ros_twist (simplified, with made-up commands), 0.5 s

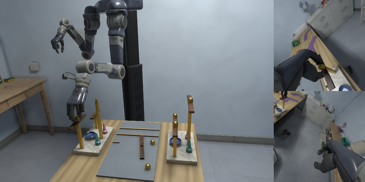R 331 -328 400, -1 -1 -100, 86 50 -1, 15, tips 15 26 124, 15 68 125, 6 43 74, -10 41 66, -21 39 59. L 466 477 195, 0 -1 -100, -73 -68 1, 28, tips 15 -25 125, 23 -68 126, 6 -68 125, -10 -40 64, -21 -39 58. Base. Camera 652 1322 605, -49 -80 -34, -84 54 -5

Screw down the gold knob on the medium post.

right_twist: {linear: {x: 0.000, y: -0.001, z: 0.000}, angular: {x: 0.00, y: 0.00, z: 0.00}}
right_gripper: {position: 0.015}
right_thumb: {thumb_x: 0.000, thumb_y: 0.000, thumb_z: 0.000}
right_index: {index_x: 0.000, index_y: 0.000, index_z: 0.000}
right_middle: {middle_x: 0.000, middle_y: 0.000, middle_z: 0.000}
right_ring: {ring_x: 0.000, ring_y: 0.000, ring_z: 0.000}
right_little: {little_x: 0.000, little_y: 0.000, little_z: 0.000}
left_twist: {linear: {x: 0.001, y: 0.000, z: 0.000}, angular: {x: 0.01, y: 0.00, z: 1.94}}
left_gripper: {position: 0.028}
left_thumb: {thumb_x: 0.000, thumb_y: 0.000, thumb_z: 0.000}
left_index: {index_x: 0.000, index_y: 0.000, index_z: 0.000}
left_middle: {middle_x: 0.000, middle_y: 0.000, middle_z: 0.000}
left_ring: {ring_x: 0.000, ring_y: 0.000, ring_z: 0.003}
left_little: {little_x: 0.000, little_y: 0.000, little_z: 0.000}
cmd_vel: {linear: {x: 0.000, y: 0.000}, angular: {z: 0.000}}
